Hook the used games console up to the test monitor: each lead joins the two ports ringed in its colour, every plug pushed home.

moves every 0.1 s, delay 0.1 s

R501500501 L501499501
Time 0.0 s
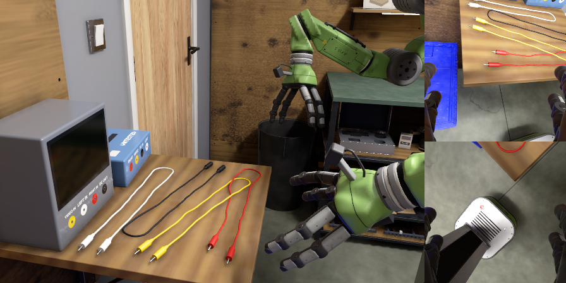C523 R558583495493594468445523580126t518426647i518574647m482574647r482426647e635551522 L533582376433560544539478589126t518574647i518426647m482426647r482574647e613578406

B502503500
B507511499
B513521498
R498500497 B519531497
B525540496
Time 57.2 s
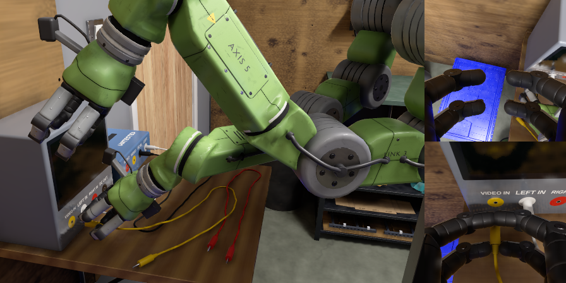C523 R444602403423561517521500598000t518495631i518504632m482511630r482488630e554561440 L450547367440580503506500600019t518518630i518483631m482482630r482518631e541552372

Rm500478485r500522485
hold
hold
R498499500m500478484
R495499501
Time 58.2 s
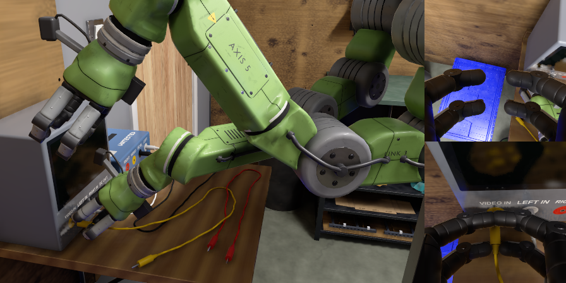C523 R440602403423562517521500598000t518495631i518504632m482511631r482488630e551559439 L451546367440580504506500600019t518518630i518483631m482482630r482518631e541552372

R497496501
hold
hold
hold
R499499502
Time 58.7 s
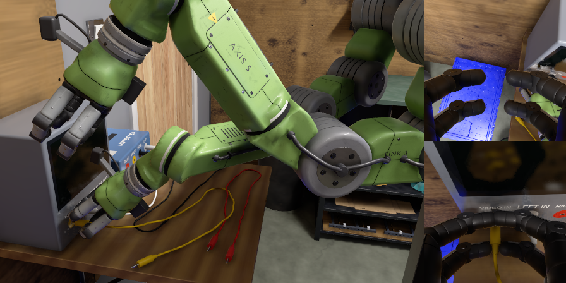C523 R439602404423562517522500598000t518495631i518504632m482511630r482488630e550558438 L451546367440580504506500600019t518518630i518483631m482482630r482518631e541552372

R497499502
R496499502
R495499502
R495499503
R494498503
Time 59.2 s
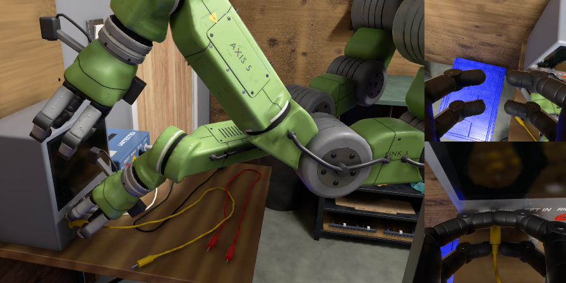C523 R438602404424562517522500598000t518495631i518504632m482511630r482488630e549557438 L451546367440580504506500600019t518518630i518483631m482482630r482518631e541552372

R492498503
R491498503m500478485
R492498503
hold
hold
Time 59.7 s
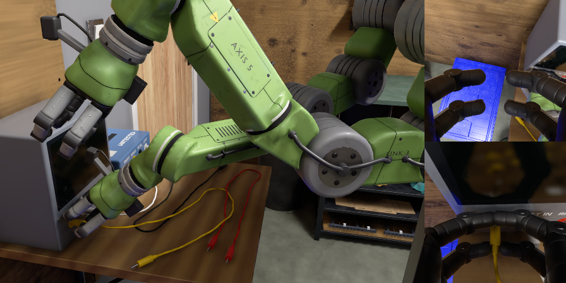C523 R437602404424562517522500598000t518495631i518504632m482511630r482488630e547557438 L451546367440580504506500600019t518518630i518483631m482482630r482518631e541552372

R498498501t500514490i500478483m500480487r500520487
R502499500500500500500t500504494i500491491m500490493r500510493
R503498500t500492499i500507498m500502499r500499499
R503497500t501488500i500513499m500506500r500494500
R506490499500498500500m500507501r500493501
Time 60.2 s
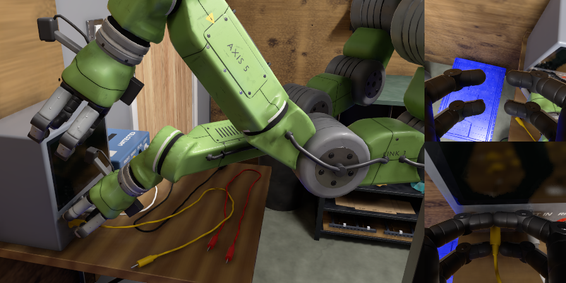C523 R437602404424562518522500598000t518491629i518506629m482512630r482488630e548557438 L450547367440580504506500600019t518518630i518483631m482482630r482518631e541552372

R511483498500496499500
R519479496499493495500t500498500r500498500
R526478494499490492500m500501500
R531483493499486489500i500501500
R535490491500482487500
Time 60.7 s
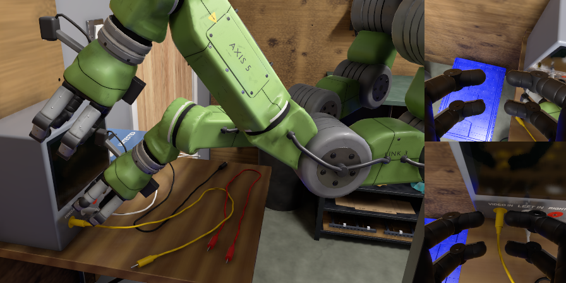C523 R446593401427568507509499600019t519482630i518517631m482518631r482482630e553558441 L451546367440580504506500600019t518518630i518483631m482482630r482518631e541552372

R535496490500479489500
R534500489500478492500
R534502490500477497500
R534502490499477502500
R531507490497478506500
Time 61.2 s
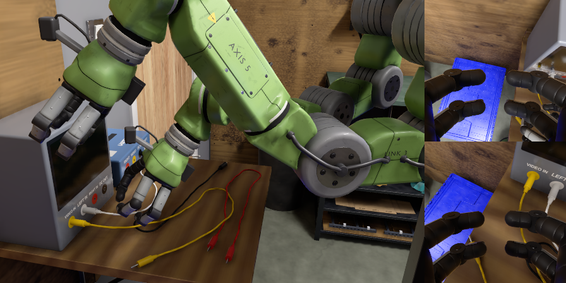C523 R465592394439577480469500595019t519482630i518518631m482518631r482482630e563561449 L451546367440580504506500600019t518518630i518483631m482482630r482518631e541552372

R525514490495479509500
R515522492495483509500
R507526495495487507500
R502523496496491504500
R500516498498495502500
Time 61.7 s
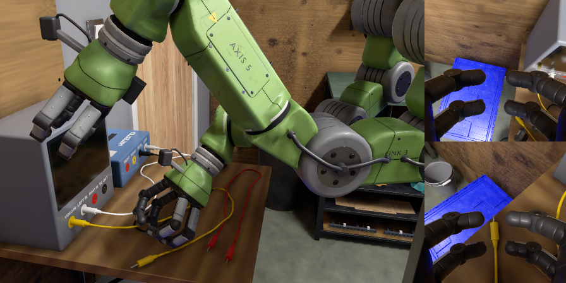C523 R474602389439566456441500581019t519482630i518518631m482518631r482482630e575571458 L451546367440580504506500600019t518518630i518483631m482482630r482518631e541552372

R500508500499498501500
hold
hold
hold
R500506500500500501500
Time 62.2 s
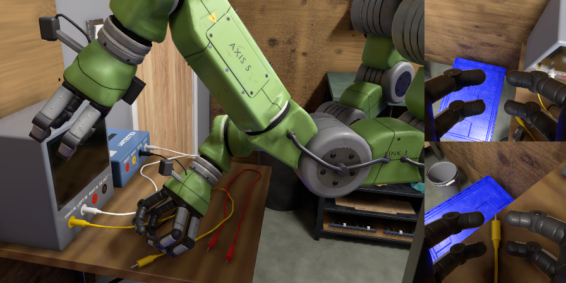C523 R473605388440565453439500579019t519482630i518518631m482518631r482482630e576573459 L451546367440580504506500600019t518518630i518483631m482482630r482518631e541552372

R499512500
R499512499
R497509498
R496506497
R497504498
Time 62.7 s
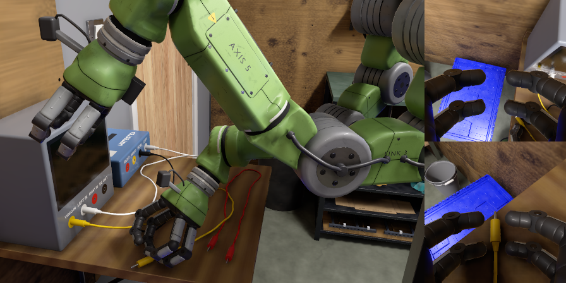C523 R472610387439564453438500579019t519482630i518518631m482518631r482482630e575574459 L451546367440580504506500600019t518518630i518483631m482482630r482518631e541552372

R499501499
hold
Rr500500501
hold
Rt500503500i500497500m500498500r500502500
Rt500505500i500495500m500495500r500505500
Ri500495500
Rt500504500i500495500m500495500r500504500
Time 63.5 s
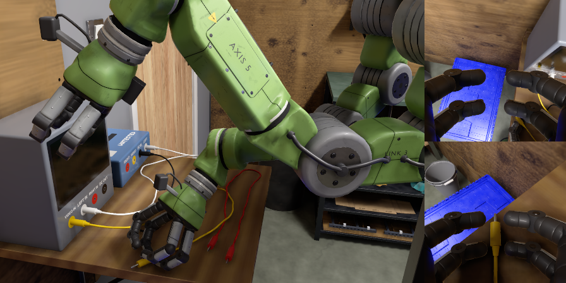C523 R471611387439564453438500579015t519485630i518516631m482516630r482484630e574574458 L451546367440580504506500600019t518518630i518483631m482482630r482518631e541552372

Rt500503500i500495500m500495500r500504500
Rt500503500i500495500r500504500
Rt500503500i500495500m500495500r500504500
Rt500504500i500495500m500501500r500499500
Rt500504500i500496500m500500499
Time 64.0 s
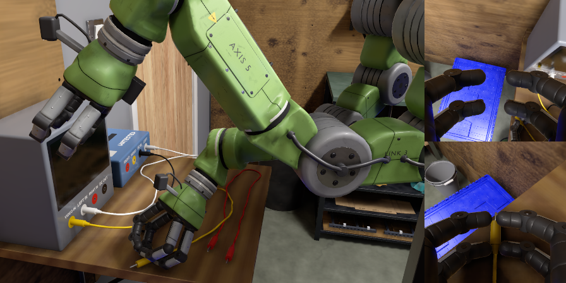C523 R471611387439564453438500579002t519490631i518508631m482511631r482488631e574574458 L451546367440580504506500600019t518518630i518483631m482482630r482518631e541552372

Rt500504500
Rt500500499i500498498m500498499r500502499
Rt500504496i500491494m500491496r500510496
Rt500509492i500483488m500483490r500517490
Rt500513490i500479484m500477485r500522485
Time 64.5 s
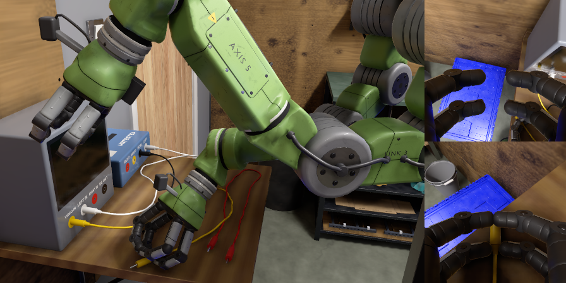C523 R471611387439564453438500579000t519493630i518505630m482511630r482488630e574574458 L451546367440580504506500600019t518518630i518483631m482482630r482518631e541552372

Rm500477484r500522484
R500499500
R501492502499501500500
R501484504499503500500
R501475513500506501500
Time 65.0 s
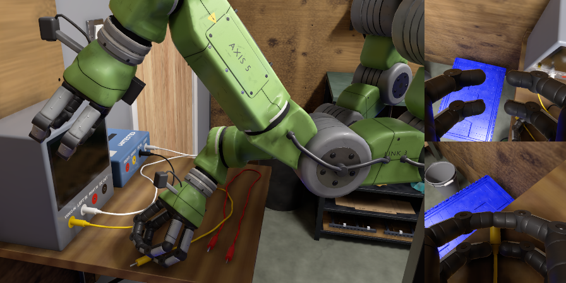C523 R471609387439564453439500580000t519493629i518503629m482511631r482488630e574574458 L451546367440580504506500600019t518518630i518483631m482482630r482518631e541552372

R501472525500509501500
R500474542500513500500
R500480556499516500500
R500487562499517501500
R500492565500518501500
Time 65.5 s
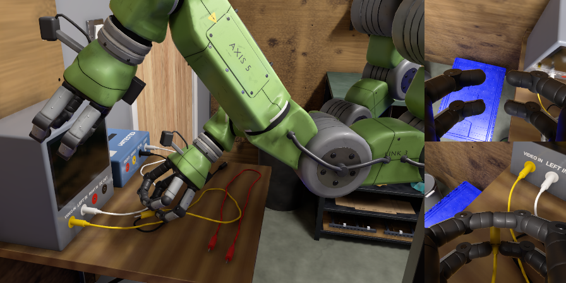C523 R471596408430563467458501591000t519493629i518503629m482511631r482488630e580572464 L451546367440580504506500600019t518518630i518483631m482482630r482518631e541552372

R501496566501518501500
R501499566500518501500
R501502565500517501500
R500504565501517501500
R498506565501518501500
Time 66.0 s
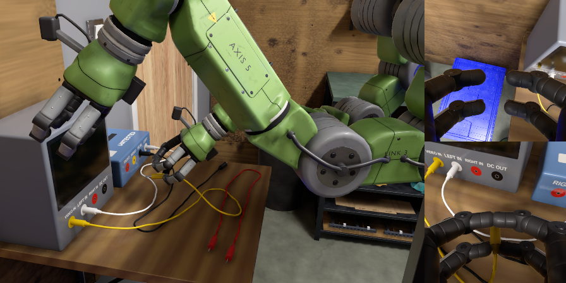C523 R471596444422562491489501599000t519493629i518503629m482511631r482488630e591573471 L451546367440580504506500600019t518518630i518483631m482482630r482518631e541552372

R494509563500518501500
R488510552500516501500
R484510538501512500500
R484509522501508500500
R486507511501505500500
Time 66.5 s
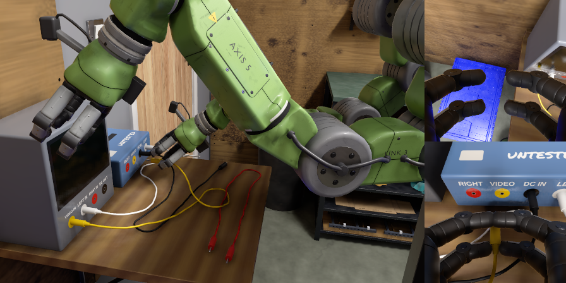C523 R465601472422562512515501599000t519493629i518503629m482511631r482488630e590575473 L451546367440580503506500600019t518518630i518483631m482482630r482518631e541552372

R492504505500503500500
hold
Rt500513491r500523484
hold
R501499500
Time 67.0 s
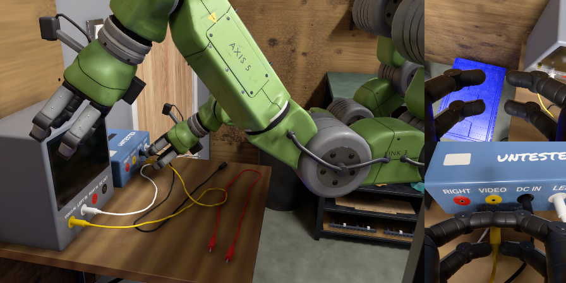C523 R462602474423562515519501598000t519494629i518503629m482511631r482488630e586575472 L451546367440580503506500600019t518518630i518483631m482482630r482518631e541552372

Ri500480485
R498499500
R495499500
R493499501
R491499502
R491499502
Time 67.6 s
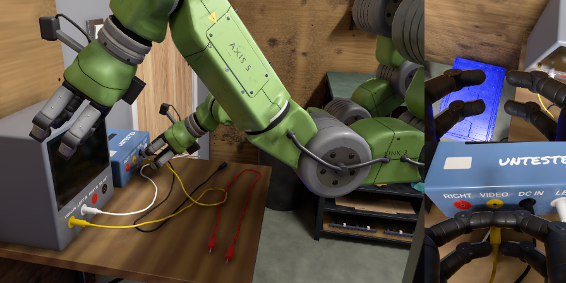C523 R459602474423562515519501598000t519494629i518503629m482511631r482488630e584575472 L451546367440580503506500600019t518518630i518483631m482482630r482518631e541552372

R494499502
R497499501
R498498501
R499497501
R499498501
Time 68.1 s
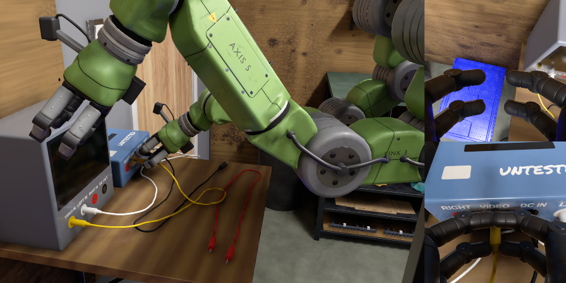C523 R456602474423562514519501598000t519494629i518503629m482511631r482488630e581574472 L451546367440580503506500600019t518518630i518483631m482482630r482518631e541552372

hold
hold
hold
R499499501
R497499501
R495499501
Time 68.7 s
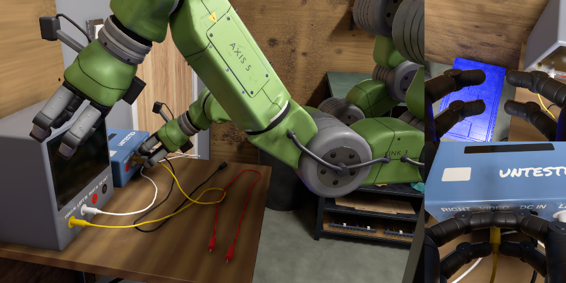C523 R456602474423562514519501598000t519494629i518503629m482511631r482488630e580574472 L451546367440580503506500600019t518518630i518483631m482482630r482518631e541552372

R494499502
R494499502
R493498502
R492498502r500523485
R491498502
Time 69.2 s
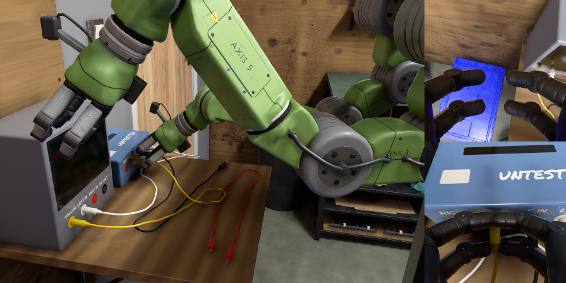C523 R454602475423562514519501598000t519494629i518503629m482511631r482488630e578574472 L451546367440580504506500600019t518518630i518483631m482482630r482518631e541552372

hold
R495498503m500477484
hold
hold
R500498501i500481485r500523485
R502498500t500507495i500489491m500484490r500516490 L501500503
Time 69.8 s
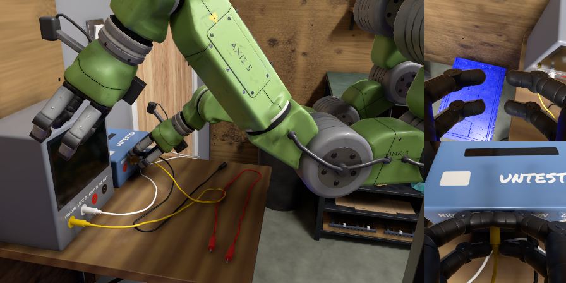C523 R452602474423562514519501598000t519494629i518503629m482511630r482488630e576574472 L451546367440580504506500600019t518518630i518483631m482482630r482518631e541552372

R502498500500500500500t500496500i500504499m500497497r500503497 L504502509499503500500
R503497500t500490501i500513501m500506499r500495500 L509505517500507500500
R506490499t500490502i500513502m500507500r500494500 L514509526500511500500
R512482499500500499500m500508501r500493501 L517513534500514500500
R521477498499500494500t499497501i500505501m500504501r500497501 L521517543500518500500
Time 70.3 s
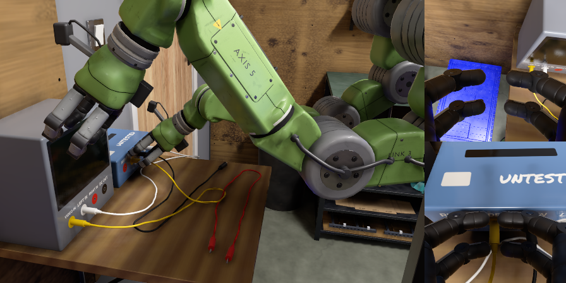C523 R453600474423562515519501598011t519485630i518513630m482514630r482485630e578573472 L453549374441580509515500599019t518518630i518483631m482482630r482518631e544554373

R530474499498500491500m500501500r500499500 L523519549500521499500e516516509
R534469512498501490500 L524520552501522499500
R534465527498502490500e507487505 L524521553501522500500
R531462536499503492500e504486506 L524521553501523500500
R528462541499503494500e500486507 L524521552501523500500
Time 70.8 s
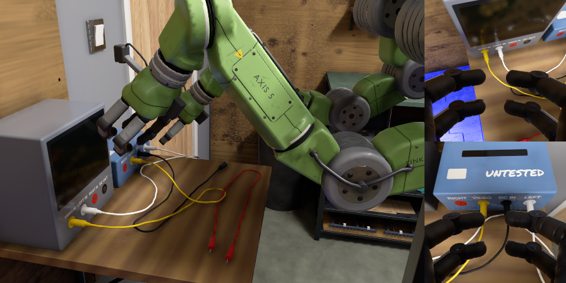C523 R469585479432572513520501598019t518482631i518518631m482518630r482482631e583568473 L466560401448580530550501586019t518518630i518483631m482482630r482518631e554563378

R523463545499504495500e491491509 L524521552501522500500e506506503
R518464547500504495500 L525521551502522500500
R513464549500504496500 L525521551502523501500
R511465550500504497500 L525521551502523501500
R509465551500504498500 L525521551503523501500
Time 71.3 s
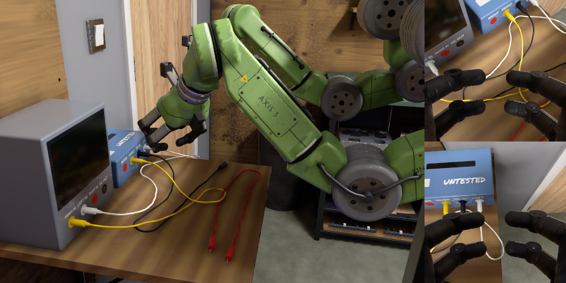C523 R480565503439578516526500596019t518482631i518518631m482518630r482482630e580561478 L480571429464579549581501558019t518518630i518483631m482482630r482518631e561569382

R507465550500504498500e490485511 L526521552504523501500e499513508
R505471543500503499500 L526521551505523501500
R503477534500502499500 L525521551505523501500
R502484523500502499500 L525524549506524500500
R502489514 L525526548506525500500
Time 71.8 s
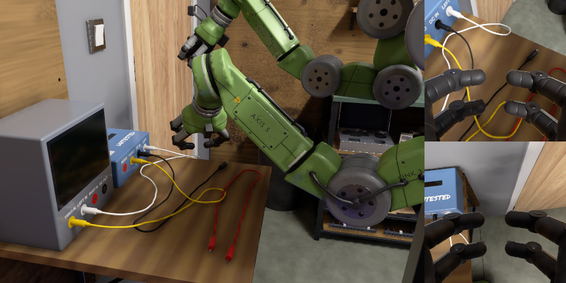C523 R483549528442580519532500595019t518482631i518518631m482518630r482482630e571549488 L494583458487575565598500519019t518518630i518483631m482482630r482518631e561574386

R502494506501501500500 L523529543507525500500
L521531538507524499500
R501499499 L516529528506521499500
L510525518506517499500
L505519509504512499500
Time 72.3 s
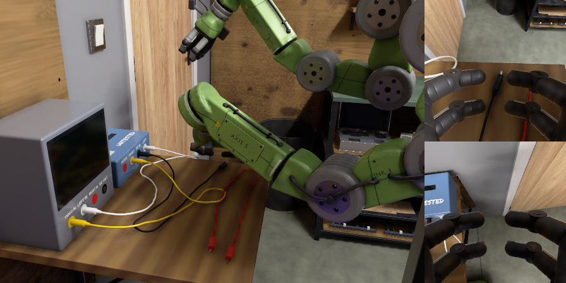C523 R484547532443580520533500594019t518482631i518518631m482518630r482482630e569547490 L507599480519568571597499474019t518518630i518483631m482482630r482518631e556577393

L503513503503507499500
L502506501502503500500
hold
L501499499500500500500
hold
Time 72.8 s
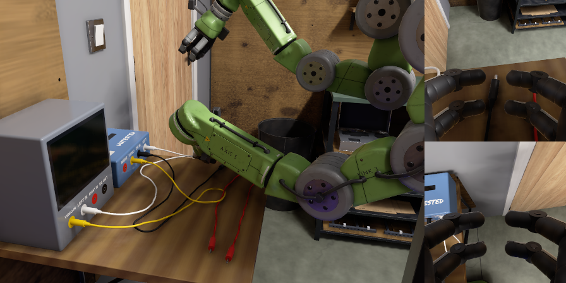C523 R484547532443580520533500594019t518482631i518518631m482518630r482482630e569547490 L509605483529564571593500462019t518518630i518483631m482482630r482518631e553578395

L500499499
hold
R501499498 L500499498
R501499497
hold
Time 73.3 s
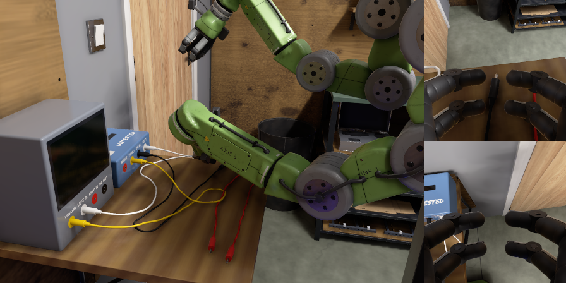C523 R484547532443580520533500594019t518482631i518518631m482518630r482482630e569547490 L508605483529564571593500462019t518518630i518483631m482482630r482518631e553578395

L500500499
hold
hold
L500500500500505500500
L500502501500509500500
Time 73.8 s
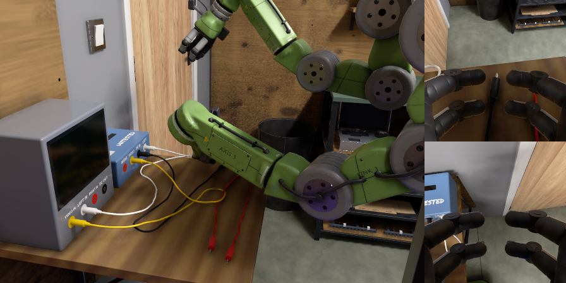C523 R484547532443580520533500594019t518482631i518518631m482518630r482482630e569547490 L508605483530564570592499461019t518518630i518483631m482482630r482518631e553578395

L499505501500509501500
L500508501500508501500
L501508502500505500500
L503508503
L504506504
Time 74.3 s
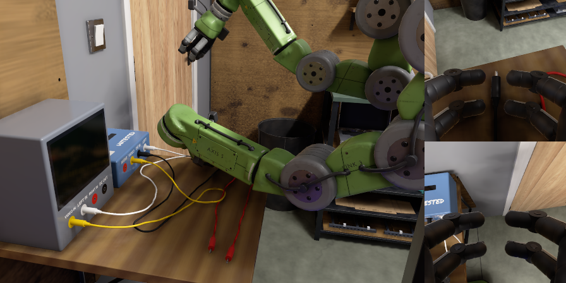C523 R483547532443580520533500594019t518482631i518518631m482518630r482482630e569547490 L508609484539564566586500449019t518518630i518483631m482482630r482518631e547575399

L504504504
L503502502
hold
hold
Lt500497500i500503499m500502500r500497500
Lt500494500i500505499m500505500r500495500
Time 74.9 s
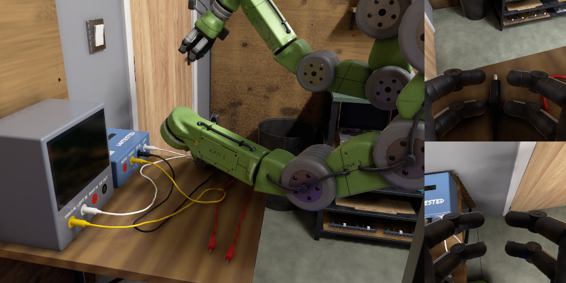C523 R484547532443580520533500594019t518482631i518518631m482518630r482482630e569547490 L509611486539565566586500449019t518518630i518483631m482482630r482518630e547576399

Li500505500
Li500505500m500505500r500495500
Lt500497500i500505500m500504500r500495500
Li500505500m500504500r500495500
Lt500497500i500505500m500504500r500495500
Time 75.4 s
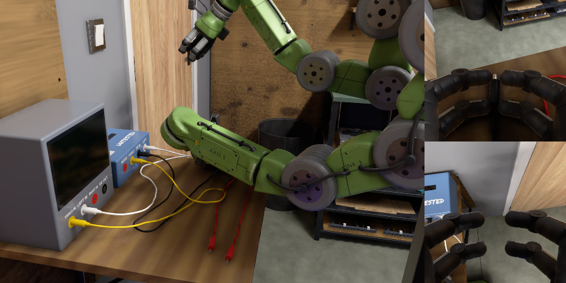C523 R484547532443580520533500594019t518482631i518518631m482518630r482482630e569547490 L509611486539565566586500449005t518511630i518490630m482488630r482511630e547576399

Lt500497500i500505500m500499500r500501500
Lt500496500i500504500
Lt500496500r500500499
Lt500501500i500501500m500501500r500499500
Lt500498497i500507496m500506497r500493497
Lt500492494i500514490m500514493r500486492
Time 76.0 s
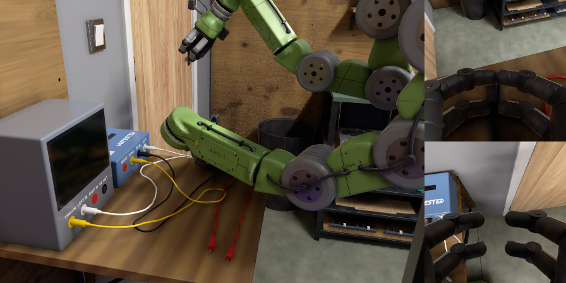C523 R484547532443580520533500594019t518482631i518518631m482518630r482482630e569547490 L509611486539565566586500449000t518507631i518494631m482488630r482511630e547576399

Lt500487490i500520484m500521486r500479486
Lt500487491i500520484m500523485r500478485
L501499499r500478484
L500492499501498500500
L499484498501494500500
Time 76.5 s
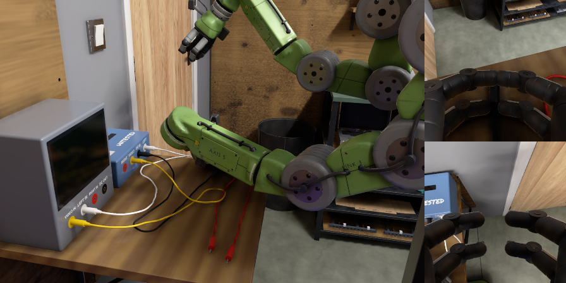C523 R484547532443580520533500594019t518482631i518518631m482518630r482482630e569547490 L509611486539565566586500449000t518506629i518497629m482488630r482511630e547576399

L495478494500489500500
L491476489500485500500
L486478483501481500500
L482481479501477500500
L479486476501475500500
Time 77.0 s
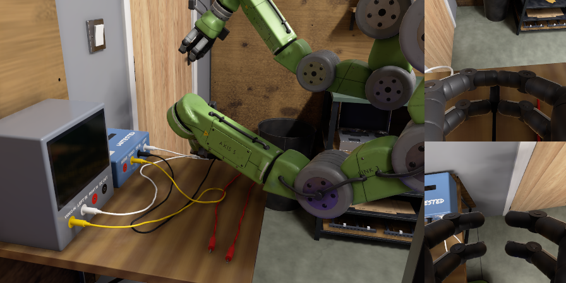C523 R484547532443580520533500594019t518482631i518518631m482518630r482482630e570547490 L504600482522564573596500471000t518506629i518497629m482488631r482511630e553577394

L477491474501475500500
L476494473501474500500m500522484
L477496473501474500500
L477497473501475500500
L476498473500475500500
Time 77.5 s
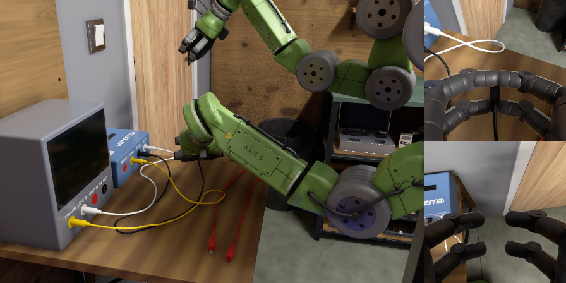C523 R484547532443580520533500594019t518482631i518518631m482518630r482482630e569547490 L490595468486563576598499519000t518506629i518497629m482488631r482511630e564580385

L476500472500474501500
L477501472500474501500
L477502472500474501500
L477503472500475501500
L477504473500475501500
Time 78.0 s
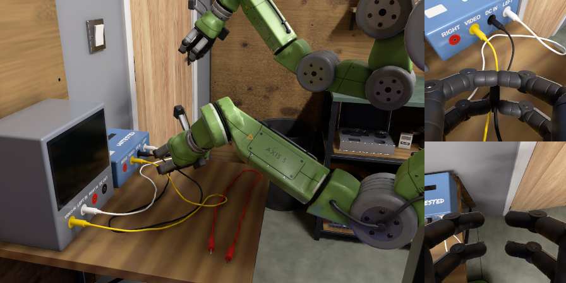C523 R484547532443580520533500594019t518482631i518518631m482518630r482482630e569547490 L476595452452562561578499562000t518506629i518497629m482488631r482511630e571581381

L476505473500474501500
L474507475500474501500e496504504
Re498501501 L472509478500475501500e489505507
L473510484499478500500
L475508491499482500500
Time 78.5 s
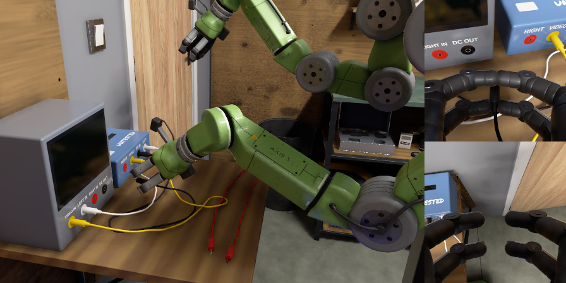C523 R484547532443580520533500594019t518482631i518518631m482518630r482482630e569548490 L461599438429562533541499591000t518506629i518497629m482488631r482511630e570583381

L480507496500488501500
L486506499500493501500
L493503500499496500500
hold
R501499499 L501500500
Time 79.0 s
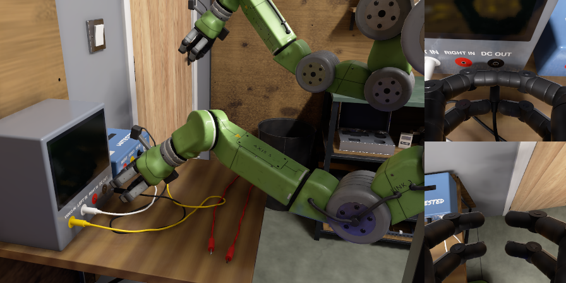C523 R484547532443580520533500594019t518482631i518518631m482518630r482482630e569548490 L450602435423561517522499598000t518506629i518497629m482488631r482511630e563582386

hold
hold
hold
L502500500
hold
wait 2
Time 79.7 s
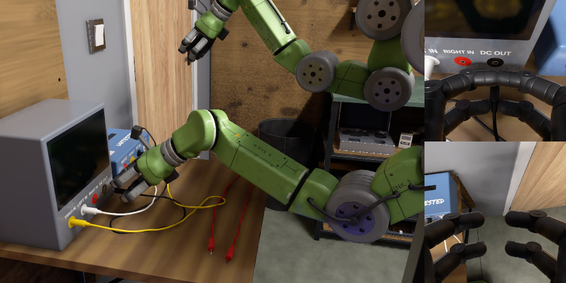C523 R483547532443580520533500594019t518482631i518518631m482518630r482482630e569548490 L451602435423562517521500598000t518506629i518497629m482488631r482511630e563582386

L497498500500501500500e498492500
L494498500500502500500e495492501
L492498500
L493500501
L494498501
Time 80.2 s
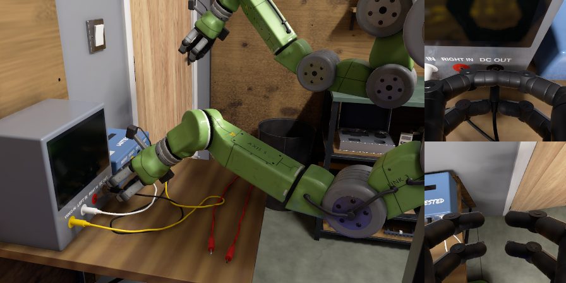C523 R484547532443580520533500594019t518482631i518518631m482518630r482482630e570547490 L448602436423562518523500597000t518506629i518497629m482488631r482511630e562580387

L496499500
L498499500
L498498500
hold
hold
